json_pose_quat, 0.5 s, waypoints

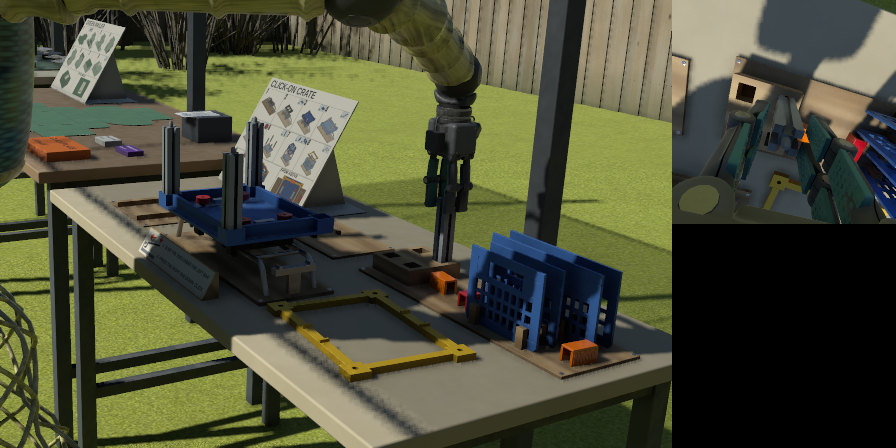R 886 -222 153, 0 0 -100, 5 -100 0, 40. Base. Camera -112 -1554 562, 48 83 -27, 87 -49 5
{"arm": {"position": [0.886, -0.222, 0.153], "rotation": [0.002, 1.000, 0.027, -0.001], "gripper": 0.040}, "base": [0.000, 0.000, 0.000]}

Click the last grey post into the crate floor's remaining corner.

{"arm": {"position": [0.886, -0.222, 0.139], "rotation": [0.003, 1.000, 0.025, 0.002]}, "base": [0.000, 0.000, 0.001]}
